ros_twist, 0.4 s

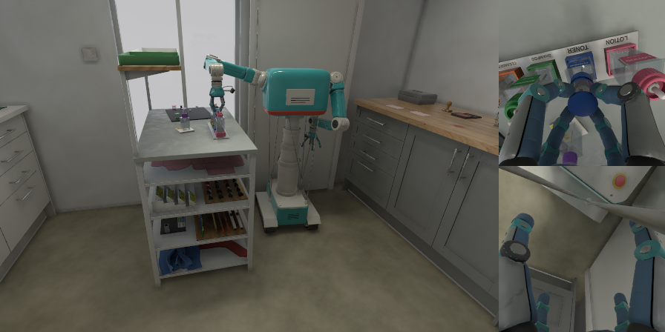R 130 -214 580, -1 0 -100, 98 -21 -1, 126, tips 0 -73 123, 72 0 123, 0 72 123, -72 0 123. L -314 546 991, -1 0 -100, -77 -64 1, 27, tips 0 22 122, 20 0 122, 0 -19 122, -20 0 122. Base. Camera -1876 575 1356, 90 -13 -42, -13 -99 2

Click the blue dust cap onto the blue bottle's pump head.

right_twist: {linear: {x: 0.000, y: 0.000, z: 0.000}, angular: {x: 0.00, y: 0.00, z: 0.00}}
right_gripper: {position: 0.126}
right_thumb: {thumb_x: 0.000, thumb_y: 0.000, thumb_z: 0.000}
right_index: {index_x: 0.000, index_y: 0.000, index_z: 0.000}
right_middle: {middle_x: 0.000, middle_y: 0.000, middle_z: 0.000}
right_ring: {ring_x: 0.000, ring_y: 0.000, ring_z: 0.000}
left_twist: {linear: {x: 0.001, y: 0.000, z: -0.039}, angular: {x: 0.00, y: 0.00, z: 0.00}}
left_gripper: {position: 0.012}
left_thumb: {thumb_x: 0.000, thumb_y: -0.008, thumb_z: -0.005}
left_index: {index_x: -0.013, index_y: -0.008, index_z: -0.014}
left_middle: {middle_x: 0.000, middle_y: 0.017, middle_z: -0.015}
left_ring: {ring_x: 0.017, ring_y: -0.008, ring_z: -0.015}
cmd_vel: {linear: {x: 0.000, y: 0.000}, angular: {z: 0.000}}
